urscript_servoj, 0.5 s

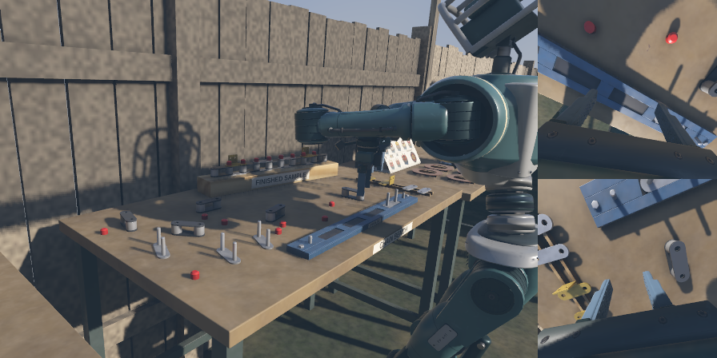R joints 93 55 -100 105 -90 83 -122, 446 -257 102, -1 -1 -100, 13 99 -1, 50. L joints 83 20 -91 113 -97 88 111, 350 12 96, 0 -2 -100, 31 -95 1, 92. Torso joints 422. Base. Camera -195 1091 417, 64 -73 -25, -75 -66 3
servoj([1.6200, 0.9590, -1.7506, 1.8409, -1.5736, 1.4424, -2.1292]) # right
rq_move(140) # right
servoj([1.4546, 0.3475, -1.5961, 1.9697, -1.6971, 1.5382, 1.9369]) # left
rq_move(41) # left
set_torso([0.422])
set_base([0.000, 0.000, 0.0000])

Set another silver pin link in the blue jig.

servoj([1.5491, 0.6429, -1.7746, 1.6893, -1.6121, 1.3705, -2.0699]) # right
servoj([1.4379, 0.7896, -1.5768, 2.0863, -1.6986, 1.5201, 1.9094]) # left
